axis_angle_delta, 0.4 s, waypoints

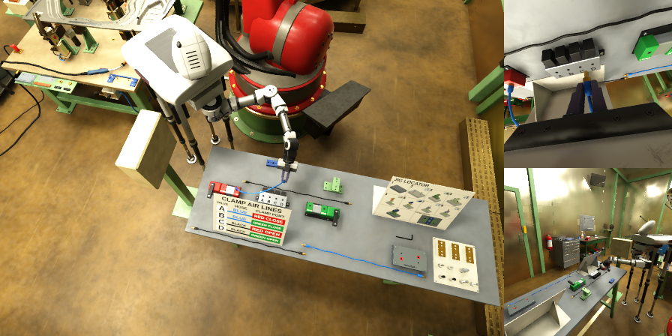R 822 32 154, 36 -54 -76, 83 55 0, 14. Base. Camera 1109 -469 1615, -30 26 -92, 69 73 -2

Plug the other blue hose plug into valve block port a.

position: -3.7 -10.7 -3.6; rotation: -0.50 -0.08 0.86 8.8; gripper: 0.0
